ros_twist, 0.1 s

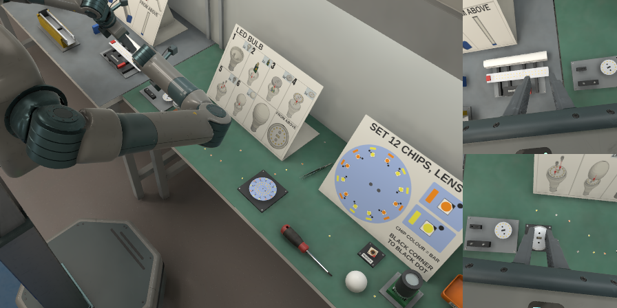R 579 54 97, 40 -3 -91, -8 -100 0, 24. L 571 357 150, 39 9 -92, 1 -100 -9, 40. Base. Camera -62 -924 1277, 41 45 -79, 74 -67 0

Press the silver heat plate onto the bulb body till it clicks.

right_twist: {linear: {x: -0.003, y: -0.006, z: -0.023}, angular: {x: 0.00, y: 0.00, z: 0.00}}
right_gripper: {position: 0.024}
left_twist: {linear: {x: 0.000, y: 0.000, z: 0.000}, angular: {x: 0.00, y: 0.00, z: 0.00}}
left_gripper: {position: 0.040}
cmd_vel: {linear: {x: 0.000, y: 0.000}, angular: {z: 0.00}}
